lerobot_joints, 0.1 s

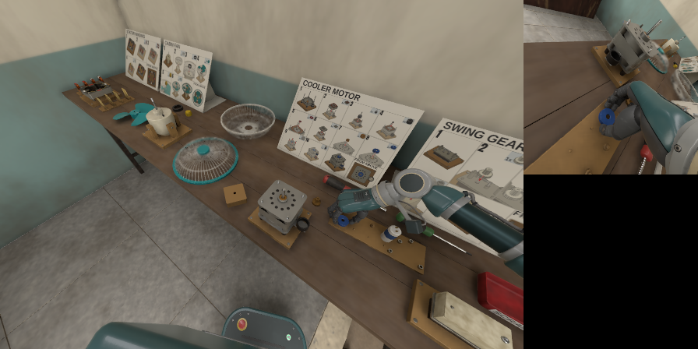R joints 57 66 -71 105 107 -62 -63, 441 -185 23, 0 1 -100, -1 100 1, 33, tips 15 18 125, 24 64 126, 6 66 126, -10 40 66, -21 40 59. Torso joints 643. Base. Camera 128 11 561, 63 13 -76, 20 -98 0
{"j1.pos": 57.2, "j2.pos": 65.8, "j3.pos": -70.7, "j4.pos": 105.1, "j5.pos": 107.4, "j6.pos": -62.5, "j7.pos": -62.7, "grip.pos": 34, "thumb_x.pos": 14.5, "thumb_y.pos": 17.7, "thumb_z.pos": 125.3, "index_x.pos": 23.7, "index_y.pos": 64.4, "index_z.pos": 126.0, "middle_x.pos": 6.2, "middle_y.pos": 66.1, "middle_z.pos": 125.8, "ring_x.pos": -9.7, "ring_y.pos": 40.2, "ring_z.pos": 65.7, "little_x.pos": -21.2, "little_y.pos": 39.5, "little_z.pos": 59.3, "t1.pos": 642.9, "forward.pos": 0.0, "left.pos": 0.0, "turn_left.pos": 0.0}

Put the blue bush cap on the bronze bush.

{"j1.pos": 56.8, "j2.pos": 65.8, "j3.pos": -70.7, "j4.pos": 105.0, "j5.pos": 107.7, "j6.pos": -62.1, "j7.pos": -63.2, "grip.pos": 17, "thumb_x.pos": 15.0, "thumb_y.pos": 26.2, "thumb_z.pos": 123.8, "index_x.pos": 23.6, "index_y.pos": 61.1, "index_z.pos": 125.3, "middle_x.pos": 6.2, "middle_y.pos": 64.1, "middle_z.pos": 124.7, "ring_x.pos": -9.7, "ring_y.pos": 40.3, "ring_z.pos": 65.6, "little_x.pos": -21.0, "little_y.pos": 39.5, "little_z.pos": 59.3, "t1.pos": 642.7, "forward.pos": 0.0, "left.pos": 0.2, "turn_left.pos": 0.0}
